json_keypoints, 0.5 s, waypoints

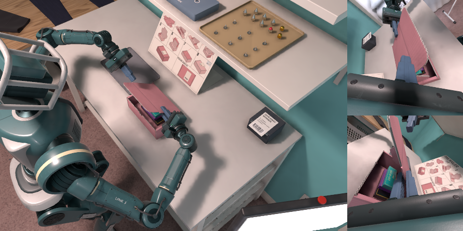R 484 -69 944, 3 99 -12, 61 7 79, 6. L 436 103 1015, 20 -80 -56, -69 29 -66, 0. Base. Camera 121 -731 1965, 31 49 -81, 85 -53 0
{"right": {"points": [479.9, -188.1, 957.6, 475.5, -69.9, 933.3, 491.7, -68.0, 954.2]}, "left": {"points": [411.5, 199.2, 1082.5, 428.6, 105.5, 1008.8, 442.4, 99.8, 1022.0]}, "base": [0.0, 0.0, 0.000]}

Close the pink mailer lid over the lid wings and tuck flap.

{"right": {"points": [480.4, -188.0, 956.1, 476.2, -69.8, 932.4, 491.8, -67.9, 952.4]}, "left": {"points": [406.0, 74.2, 1125.3, 417.0, 5.5, 1027.0, 431.8, -3.5, 1037.0]}}
